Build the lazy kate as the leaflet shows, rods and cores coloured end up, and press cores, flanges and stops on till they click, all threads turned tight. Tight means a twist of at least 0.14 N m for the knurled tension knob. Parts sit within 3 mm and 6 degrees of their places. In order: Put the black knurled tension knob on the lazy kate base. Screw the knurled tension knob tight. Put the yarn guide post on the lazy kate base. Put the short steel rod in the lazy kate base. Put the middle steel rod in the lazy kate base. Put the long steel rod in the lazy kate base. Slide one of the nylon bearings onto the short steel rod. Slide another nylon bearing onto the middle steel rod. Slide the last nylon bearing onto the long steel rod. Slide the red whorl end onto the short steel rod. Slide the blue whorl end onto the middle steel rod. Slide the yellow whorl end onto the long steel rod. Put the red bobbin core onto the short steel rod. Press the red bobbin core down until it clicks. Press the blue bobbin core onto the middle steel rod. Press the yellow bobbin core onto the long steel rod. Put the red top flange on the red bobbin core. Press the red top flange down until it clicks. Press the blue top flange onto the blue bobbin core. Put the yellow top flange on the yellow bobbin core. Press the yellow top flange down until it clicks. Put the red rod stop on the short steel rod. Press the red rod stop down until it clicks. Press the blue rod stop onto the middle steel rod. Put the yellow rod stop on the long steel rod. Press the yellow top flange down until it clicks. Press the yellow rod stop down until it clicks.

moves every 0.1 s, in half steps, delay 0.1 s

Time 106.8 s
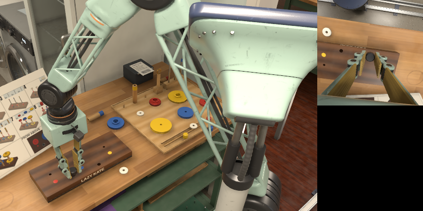C538 R432728451501600500424500436028e500552425

R485506506
R494508503
R498512500
R500514500
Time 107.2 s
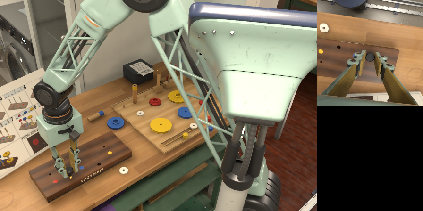C538 R430730452500600500424500436028e498553426

R500516500
R500512500
R500512500
hold
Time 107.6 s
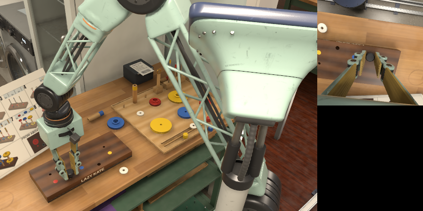C538 R430733452501600499424500436028e496554427

hold
R500504500500534502505
R500504500500568502500
R500504502500584502500
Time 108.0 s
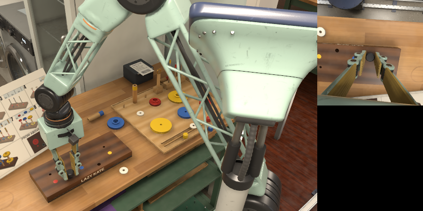C538 R430733452500600500411500454028e496554427

R500504502500586502500
R500504502500586500500
R500504500500586500500
R500502500500586500500
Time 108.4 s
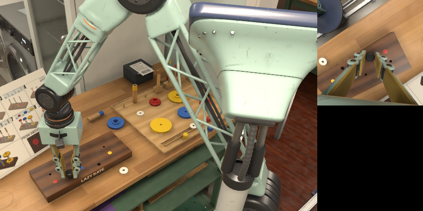C538 R430733452500600500401500513028e496554427

R500502500500588500500
R502502502500588500500
R502502502500586500500
R502502500500586500500
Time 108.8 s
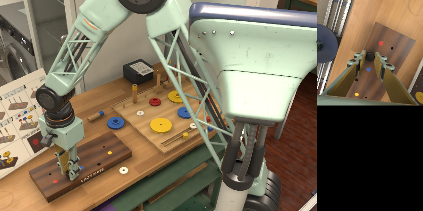C538 R430733452500600500427500568028e497554427

R502502500500586500500
R502502500500586500500
R502502500500586500500
R502502500500586500500
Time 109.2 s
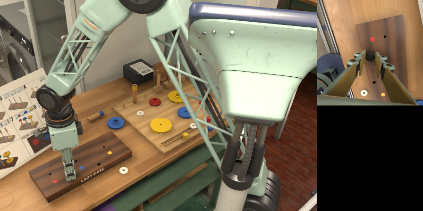C538 R430733452499600500479500598028e497554427

R502502500500588500500
R502502500500588498500
R502502500500586498500
R502502500500586500500
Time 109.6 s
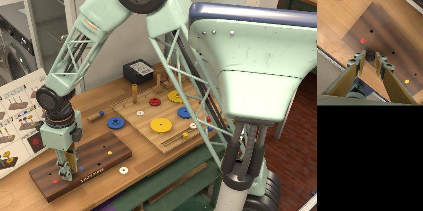C538 R430733452500600500540500592028e497554427

R502502498500586500500
R502502498498586498500
R500502498498586498500
R502502500498586500500
